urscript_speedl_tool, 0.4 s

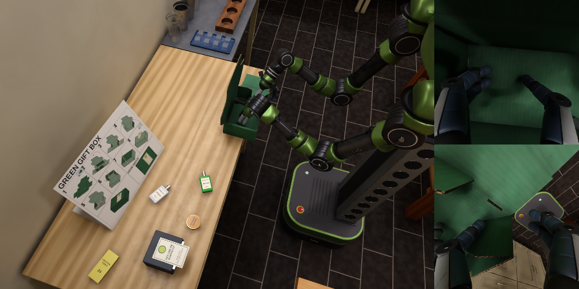R 275 1197 998, 2 98 -18, 89 7 46, 76, tips 0 -47 146, 12 45 146, -12 45 146. L 144 1206 883, -35 93 6, 30 6 95, 49, tips 0 34 145, 12 -33 147, -12 -32 146. Base. Camera 2089, 2 85 52, 100 -3 0

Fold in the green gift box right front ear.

speedl(in_tool([0.082, 0.068, -0.039, 0.31, 0.34, -0.33]), a=5) # right
rq_move(102) # right
set_thumb([0.000, 0.000, 0.000]) # right
set_index([0.000, 0.000, 0.000]) # right
set_middle([0.000, 0.000, 0.000]) # right
speedl(in_tool([0.000, 0.000, 0.000, 0.00, 0.00, 0.00]), a=5) # left
rq_move(140) # left
set_thumb([0.000, 0.000, 0.000]) # left
set_index([0.000, 0.000, 0.000]) # left
set_middle([0.000, 0.000, 0.000]) # left
set_base([0.000, 0.000, 0.000])
